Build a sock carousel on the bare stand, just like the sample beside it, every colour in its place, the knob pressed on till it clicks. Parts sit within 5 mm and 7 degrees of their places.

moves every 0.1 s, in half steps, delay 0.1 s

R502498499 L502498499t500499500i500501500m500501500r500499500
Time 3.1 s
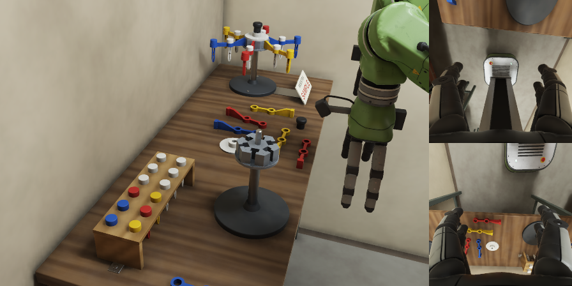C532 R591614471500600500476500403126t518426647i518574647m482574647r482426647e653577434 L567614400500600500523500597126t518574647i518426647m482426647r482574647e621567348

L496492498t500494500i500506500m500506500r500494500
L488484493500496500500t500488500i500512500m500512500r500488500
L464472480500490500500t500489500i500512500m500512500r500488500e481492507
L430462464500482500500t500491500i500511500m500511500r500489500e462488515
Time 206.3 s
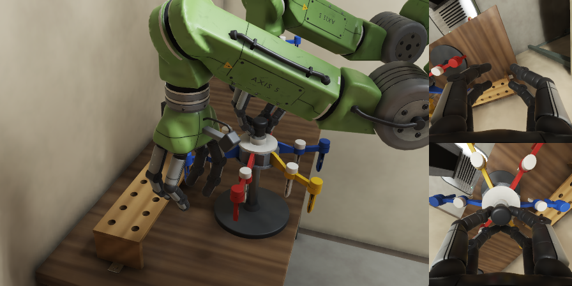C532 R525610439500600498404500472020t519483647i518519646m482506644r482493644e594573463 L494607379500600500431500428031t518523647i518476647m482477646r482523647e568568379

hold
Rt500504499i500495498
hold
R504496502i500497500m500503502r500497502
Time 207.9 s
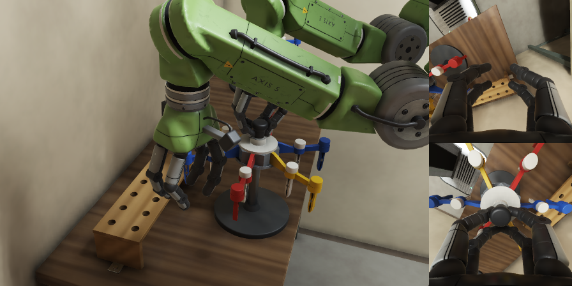C532 R525612439500600497404499472015t519486646i518517644m482505643r482495643e595574464 L494607379500600500431500428031t518523647i518476647m482477646r482523647e567568379

hold
hold
R504512502t500523489i500470486m500475485r500525485
R504506502t500510496i500487496m500489495r500511495
R504502502t500501500i500499500m500499500r500501500
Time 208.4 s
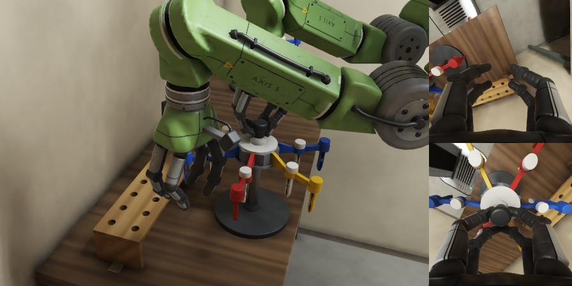C532 R525612439500600497404499472016t519485646i518517645m482505644r482495643e595574464 L494607379500600500431500428031t518523647i518476647m482477646r482523647e567568379

R503498500t500501500r500501500
R503494500
R504492502t500502499m500498499e502486499 Le500502500
R504492502
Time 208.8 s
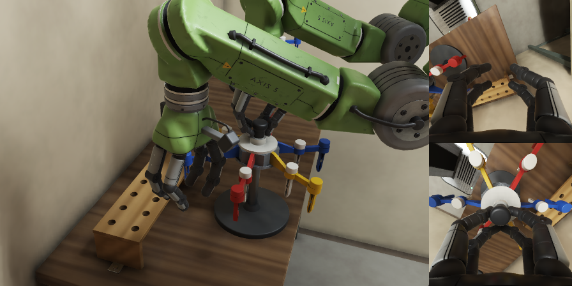C532 R525611439501600498404500472019t519483647i518519645m482506645r482493644e595573464 L494607379500600500431500428031t518523647i518476647m482477646r482523647e567568379

R503494500t500503499i500497499
Rt500504499i500496499
R503498500
Rt500504499i500495499
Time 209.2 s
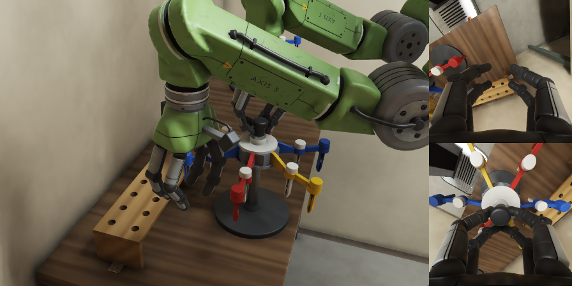C532 R525611439500600498404500472019t519484647i518519645m482506645r482493644e595572464 L494607379500600500431500428031t518523647i518476647m482477646r482523647e567568379

hold
Rt500502500i500500501m500503502r500496502
R503492500t500511496i500487496m500490496r500510496
R503486500t500520490i500473488m500476487r500523487
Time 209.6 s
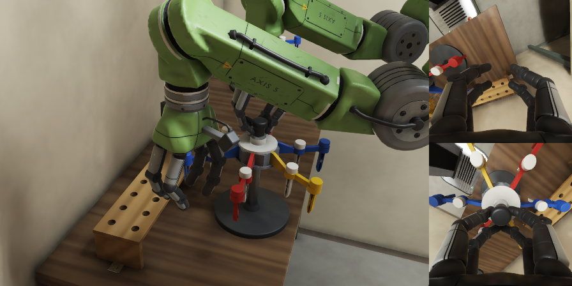C532 R525610439501600498404500472019t519485647i518519646m482507645r482493645e595572464 L494607379500600500431500428031t518523647i518476647m482477646r482523647e567568379

Rt500526486i500463480m500468478r500532479
Ri500465480m500470479
R501504502t500525487i500464480m500470479r500531480
R501510502
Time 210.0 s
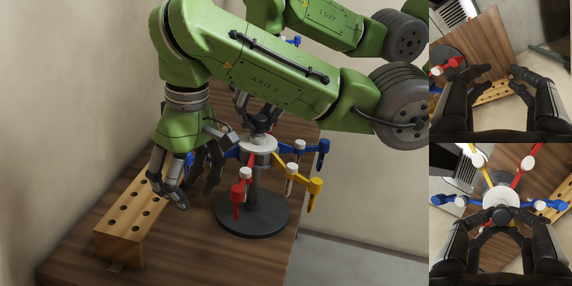C532 R525609439500600498404500472016t519486646i518518646m482504644r482495644e595571464 L494607379500600500431500428031t518523647i518476647m482477646r482523647e567568379

R501514502
R501518502
R503518500
R503520500
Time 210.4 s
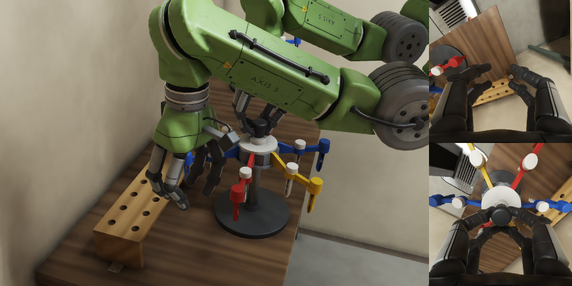C532 R525612439500600497404500472015t519486646i518517645m482504644r482495644e595573464 L494607379500600500431500428031t518523647i518476647m482477646r482523647e567568379

R503520500
R504522502
hold
hold
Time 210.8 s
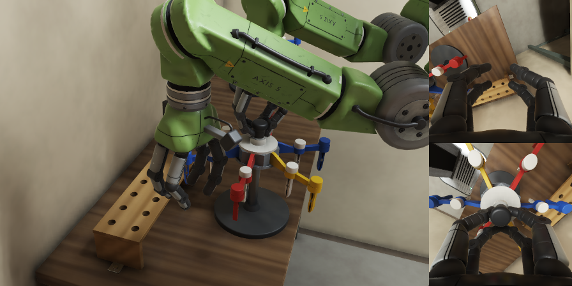C532 R525612439499600496404498472015t519486646i518517644m482504644r482495644e595573464 L494607379500600500431500428031t518523647i518476647m482477646r482523647e567568379

R504514502t500520490i500473488m500476485r500524485
R504508502t500507497i500490497m500491496r500509496
R503502500t500499500i500500501m500500501r500500501
R504496502m500499500r500501500
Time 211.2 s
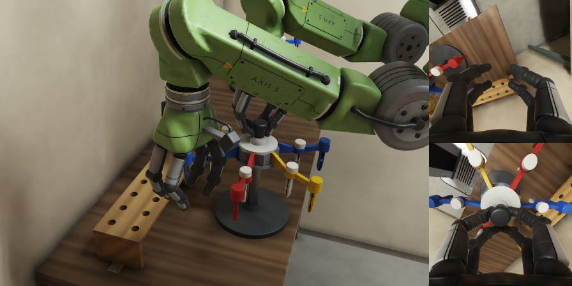C532 R525612439500600497404499472017t519484646i518517645m482506645r482494645e595573464 L494607379500600500431500428031t518523647i518476647m482477646r482523647e567568379

R504494502t500502500m500499499r500501499
R504492502i500498499
R504492499
hold
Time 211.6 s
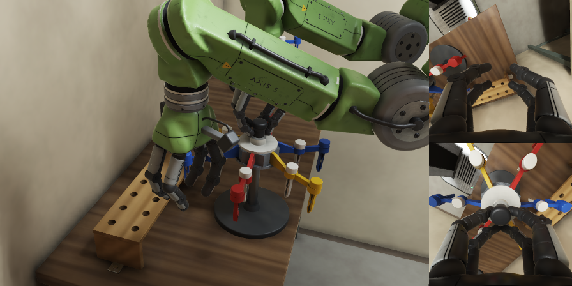C532 R525611439500600498404500472020t519483647i518519646m482506645r482493645e595572464 L494607379500600500431500428031t518523647i518476647m482477646r482523647e567568379

R503496500t500503499i500497499
Ri500496498
hold
Rt500503498i500495498
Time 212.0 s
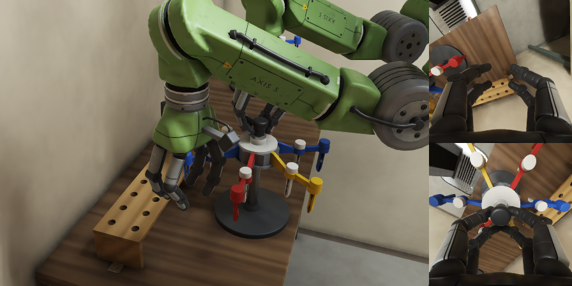C532 R525611439500600498404500472019t519484647i518519645m482507645r482493645e595572464 L494607379500600500431500428031t518523647i518476647m482477646r482523647e567568379

Rt500504498
R503496500t500509497i500491498m500492497r500508497
R503490500t500518492i500478491m500479488r500521489
R503488500t500527486i500466482m500468478r500532479
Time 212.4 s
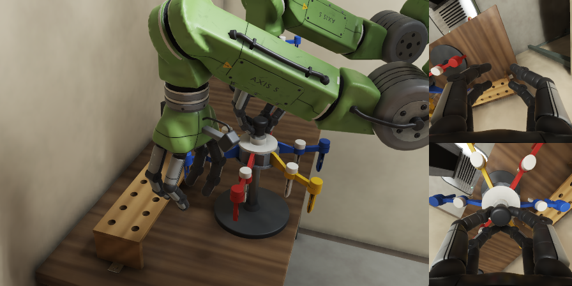C532 R525610439500600498404500472017t519485646i518518645m482505645r482494644e595572464 L494607379500600500431500428031t518523647i518476647m482477646r482523647e567568379

Rt500525487i500466482m500469479
R501500502i500466482
R501506502
R501512502
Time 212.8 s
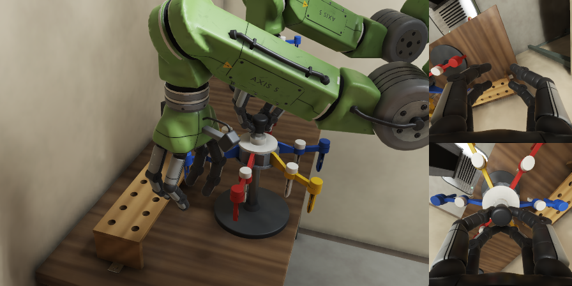C532 R525609439500600498404500472016t519486646i518518645m482505644r482495644e594571464 L494607379500600500431500428031t518523647i518476647m482477646r482523647e567568379

R504518502
R502524503
R501532502
R500522500
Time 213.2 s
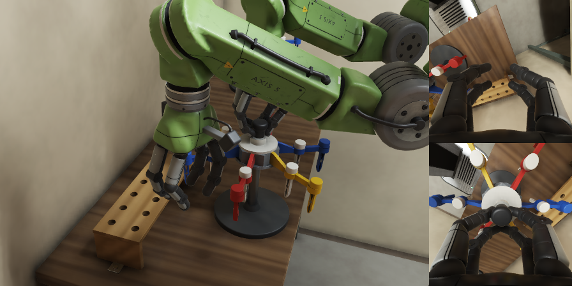C532 R525612439500600497404500472015t519486646i518517644m482505644r482495644e595573464 L494607379500600500431500428031t518523647i518476647m482477646r482523647e567568379

R504522502
R504524502t499526487i500468485
hold
hold
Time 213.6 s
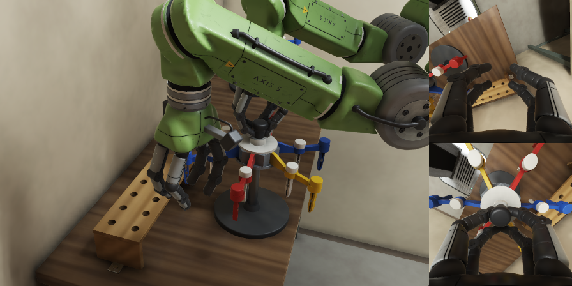C532 R525613439499600496404498472015t519486646i518517643m482505644r482495644e595574464 L494607379500600500431500428031t518523647i518476647m482477646r482523647e567568379

R504516502
R504508502t500520491i500475490m500476486r500523486
R503502500t500515494i500482494m500483491r500517491
R503498500t500512496i500487496m500487494r500512494
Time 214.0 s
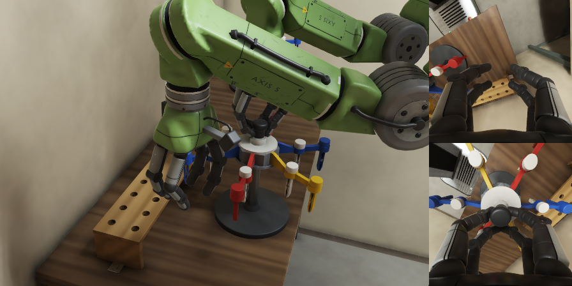C532 R525612439500600497404499472016t518485646i518517644m482505644r482495644e595573464 L494607379500600500431500428031t518523647i518476647m482477646r482523647e567568379

R504494502t500509497i500490498m500490496r500509496
R504494502t500508498i500493499m500493498r500506498
R503494500t500506498i500495499m500496498r500503499
R503494500t500499500i500502501m500503501r500496502
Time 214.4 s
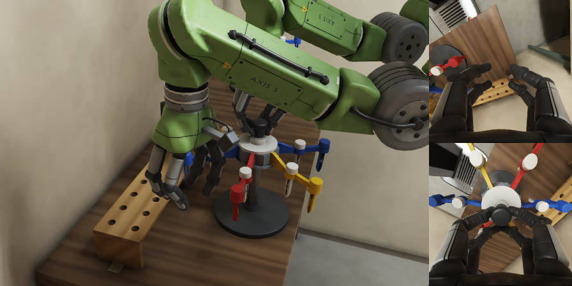C532 R525612439501600498404500472018t518485647i518519646m482506645r482494645e595573464 L494607379500600500431500428031t518523647i518476647m482477646r482523647e567568379

hold
Rr500497501
Rt500501500
hold
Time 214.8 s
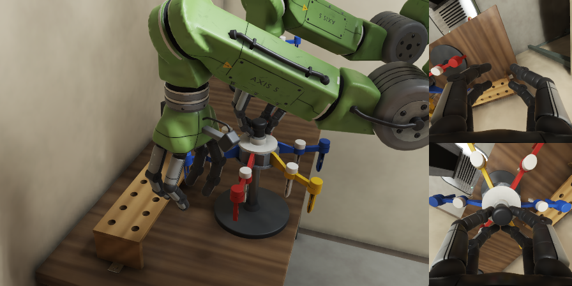C532 R525611439501600498404500472021t518484647i518521647m482508646r482490646e595572464 L494607379500600500431500428031t518523647i518476647m482477646r482523647e567568379

Ri500501500
R501502502t500498500i500502500m500506501r500495500
R501504502t500492500i500505500m500514501r500487501
Rt500488500i500507500m500519500r500483500
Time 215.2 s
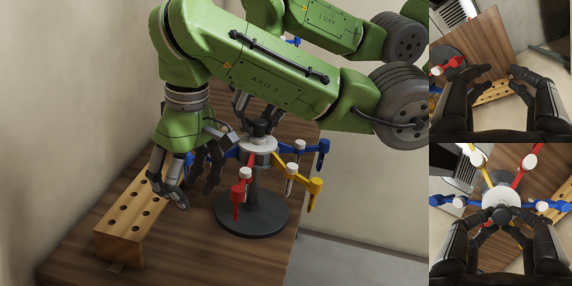C532 R525612439500600498404500472025t518481647i518523647m482513647r482486647e595573464 L494607379500600500431500428031t518523647i518476647m482477646r482523647e567568379

Rr500486500
R501500502503500500500
R500498500504500502500m500504500r500496500
R500496500
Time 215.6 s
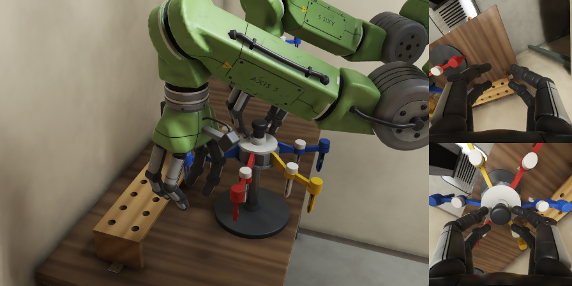C532 R525612439500600499404500472041t518472647i518528647m482528646r482472647e595573463 L494607379500600500431500428031t518523647i518476647m482477646r482523647e567568379

R501494502
R504486502
R504476502
R503468500
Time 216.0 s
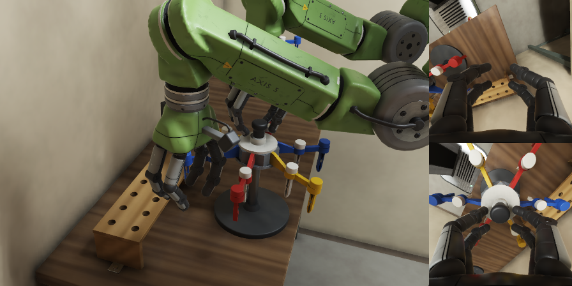C532 R525609439500600499404499472041t518472647i518528647m482528646r482472647e594571463 L494607379500600500431500428031t518523647i518476647m482477646r482523647e567568379

R501464502
R503468500
R503474500
R503484500
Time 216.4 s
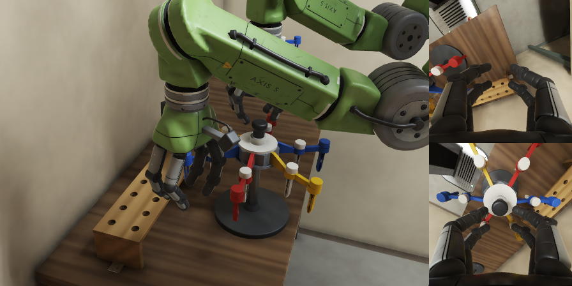C532 R525603439499600499404499472041t518472647i518528647m482528646r482472647e594567463 L494607379500600500431500428031t518523647i518476647m482477646r482523647e567568379

hold
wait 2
Rt500506500i500495500m500495500r500505500
hold
Rt500506500i500495500r500505500
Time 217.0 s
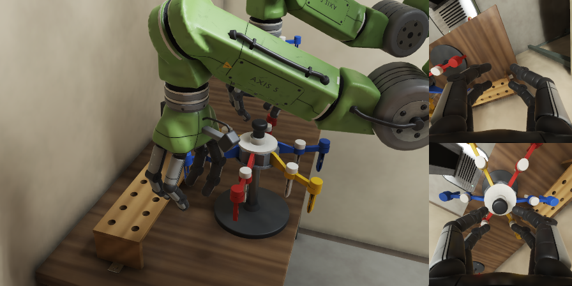C532 R525602439500600500404500472036t518475647i518527647m482526646r482474647e593566463 L494607379500600500431500428031t518523647i518476647m482477646r482523647e567568379

Rt500506500i500495500m500495500r500505500
Rt500506500i500495500m500496500r500505500
Rt500506500i500495500m500496500r500505500
Rt500506500i500495500m500496500r500505500
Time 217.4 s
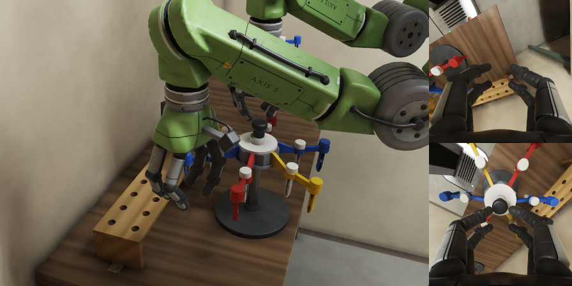C532 R525602439500600500404500472024t518481647i518521647m482521646r482479647e593566463 L494607379500600500431500428031t518523647i518476647m482477646r482523647e567568379

Rt500506500i500495500m500496500r500505500
Rt500506500i500495500m500496500r500505500
Rt500506500i500495500m500496500r500505500
Rt500506500i500495500m500496500r500505500
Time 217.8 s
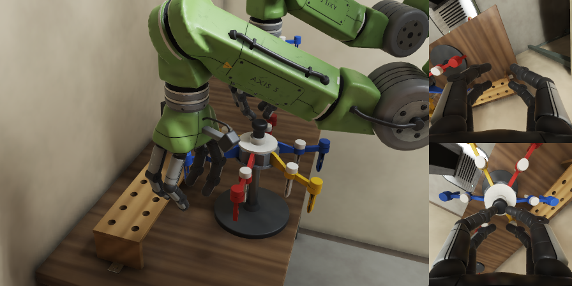C532 R525602439500600500404500472010t518489647i518515647m482517646r482485647e593566463 L494607379500600500431500428031t518523647i518476647m482477646r482523647e567568379

Rt500506500i500495500m500496500r500505500
Ri500495500m500496500r500505500
Ri500494500m500495500r500505500
Ri500494500m500495500r500505500
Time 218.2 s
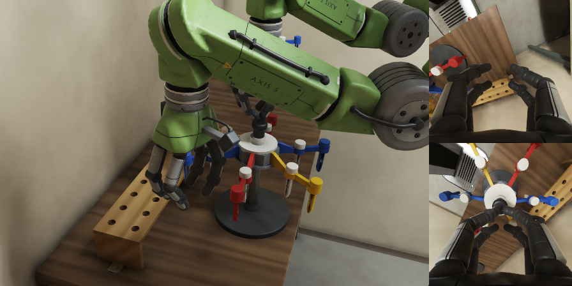C532 R525602439500600500404500472000t518496647i518510647m482512646r482491647e593566463 L494607379500600500431500428031t518523647i518476647m482477646r482523647e567568379

R501504502m500495500r500505499
R501508502m500495500r500503500
R504510502i500496498m500499499r500502499
R504512502t500504498i500493497m500496498r500505498
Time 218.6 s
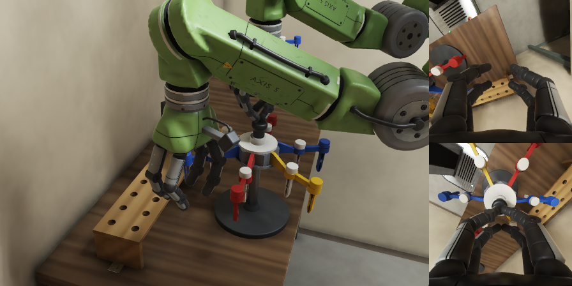C532 R525603439499600500404499472000t518495648i518508648m482508647r482494647e593567463 L494607379500600500431500428031t518523647i518476647m482477646r482523647e567568379

R504518502502500499500t500507496i500489495m500493496r500509495
R504520502t500519489i500472484m500476486r500525485
R504522502t500526483i500462474m500465476r500535475
R504520502i500462474r500535475
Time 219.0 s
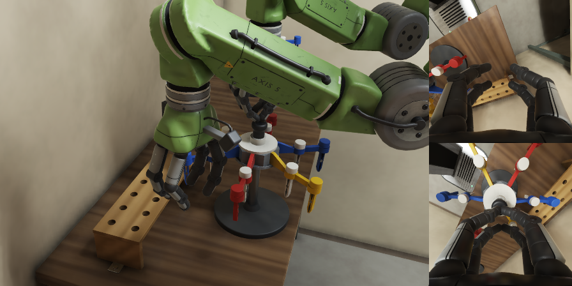C532 R525604439499600499404499472000t518496646i518506646m482507645r482496645e593568463 L494607379500600500431500428031t518523647i518476647m482477646r482523647e567568379

hold
hold
R507522502
R507524502
hold
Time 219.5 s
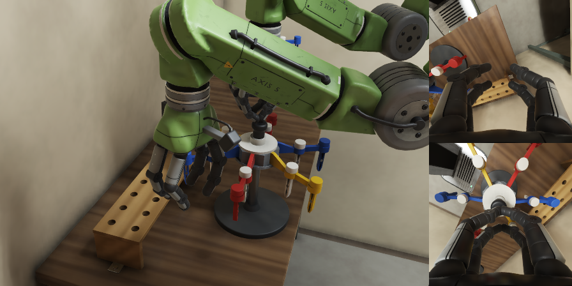C532 R524604439499600499404498472000t518497645i518506646m482506645r482497645e593568463 L494607379500600500431500428031t518523647i518476647m482477646r482523647e567568379

hold
R507516502
R507506502
R506498501
R507492502
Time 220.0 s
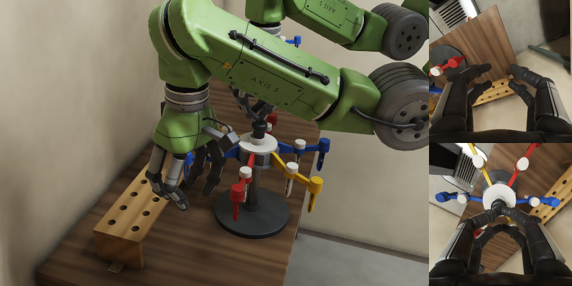C532 R524604439500600500404500472000t518497645i518506646m482506645r482497645e593568463 L493607378500600500431500428031t518523647i518476647m482477646r482523647e567568379

R507490502m500466477
R504490502
hold
hold
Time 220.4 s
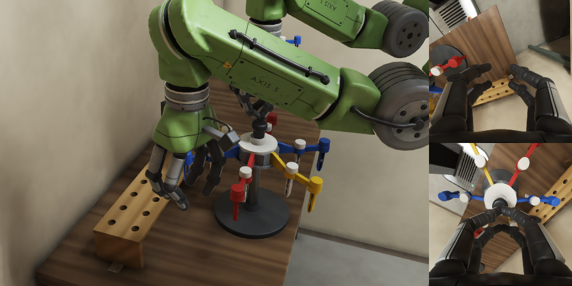C532 R525602439500600500404500472000t518497645i518506646m482506645r482497645e593567463 L494607379500600500431500428031t518523647i518476647m482477646r482523647e567568379

hold
hold
Rt500519489i500470482m500473484r500526483
Rt500515491i500475485m500478487r500521486
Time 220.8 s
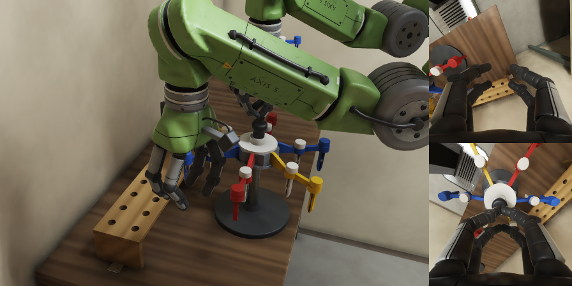C532 R525602439500600500404500472000t518497646i518506646m482507645r482497645e593567463 L494607379500600500431500428031t518523647i518476647m482477646r482523647e567568379

Rt500498497i500494494m500496495r500502495
Rt500480500i500517500m500517501r500480501
Rt500477501i500526502m500525502r500472502
Rt500478502i500525503r500475503
Ri500514501m500513501r500486501
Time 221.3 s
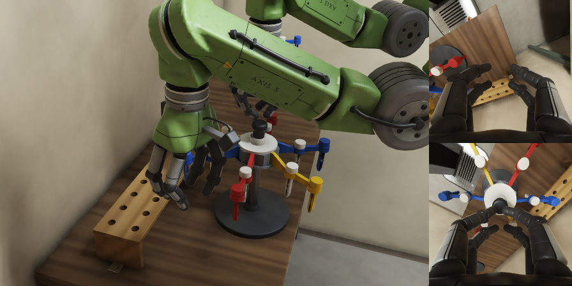C532 R525602439500600500404500472029t518477646i518522647m482523646r482478646e593567463 L494607379500600500431500428031t518523647i518476647m482477646r482523647e567568379

Rt500496500
Ri500501500m500501500r500499500
R504502502t500501500i500499500m500499500r500501500
R504510502
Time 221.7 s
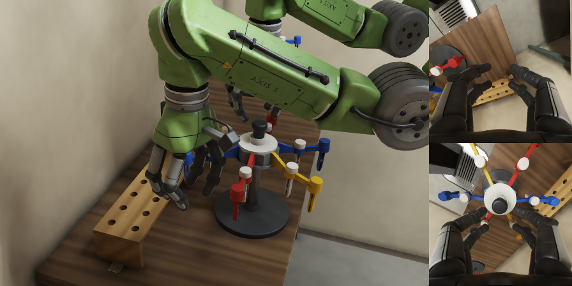C532 R525602439500600500404500472044t518470646i518530647m482530647r482470647e593567463 L494607379500600500431500428031t518523647i518476647m482477646r482523647e567568379

R503522500
R503534500
R503536500
R504530502t500501500i500499500m500499500r500501500
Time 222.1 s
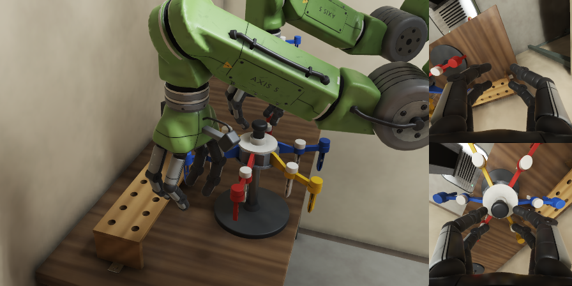C532 R525609439500600500404500472043t518471646i518529647m482530647r482470647e594571463 L494607379500600500431500428031t518523647i518476647m482477646r482523647e567568379

R503518500
R501508502
hold
hold
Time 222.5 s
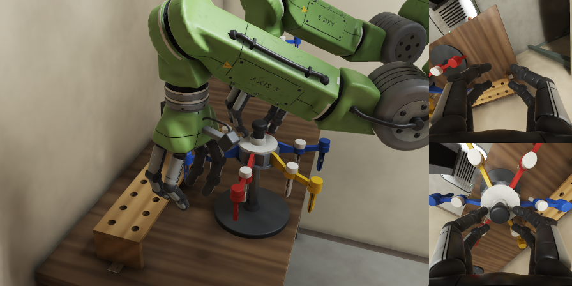C532 R525611439500600500404500472041t518472646i518529647m482529647r482471647e594573463 L494607379500600500431500428031t518523647i518476647m482477646r482523647e567568379

hold
Rt500505500i500494500m500494500r500506500
Rt500511500i500488500m500489500r500511500
Rt500512500i500488500m500488500r500512500
Rt500503500i500494499m500495499r500505499
Rt500500501i500498500m500499500r500502500
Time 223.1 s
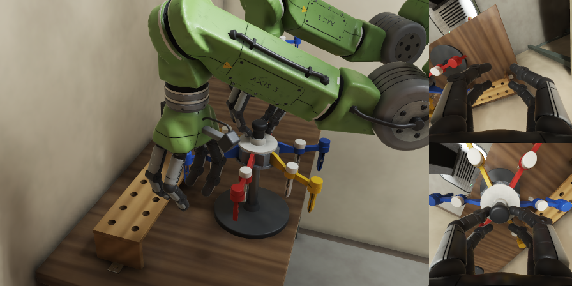C532 R525611439500600500404500472021t518481647i518518647m482519647r482481647e594573463 L494607379500600500431500428031t518523647i518476647m482477646r482523647e567568379

R503500500t500502499i500497499m500498499r500502499
Rt500506498i500492497m500493498r500507498
Rt500509497i500487495m500488496r500512496
Rt500510497i500486495m500488496r500512496
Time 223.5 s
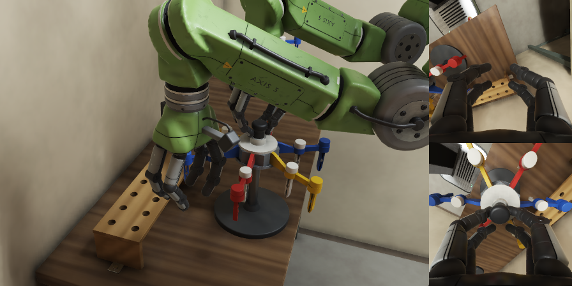C532 R525611439500600500404500472018t518482646i518516646m482513645r482487645e594573463 L494607379500600500431500428031t518523647i518476647m482477646r482523647e567568379

R503496500
R503494500
R503494500m500498500r500502500
R503494500t500507497i500489496m500500501r500500501
Rt500506498i500490497m500502501r500498501
Rt500505498i500492498m500503501r500497501
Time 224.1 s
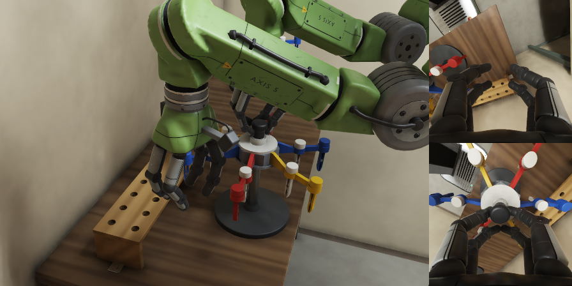C532 R525611439500600500404500472018t518483647i518517647m482508644r482492644e594573463 L494607379500600500431500428031t518523647i518476647m482477646r482523647e567568379

Rt500504499i500494498m500505501r500495501
Rt500503499i500495499m500505502r500495502
Rt500502499i500497499m500501500r500499500
R503500500t500501500i500499500m500497499r500503499
Rt500499500i500501500m500497499r500503499
Rt500499500i500502500m500500499r500500499
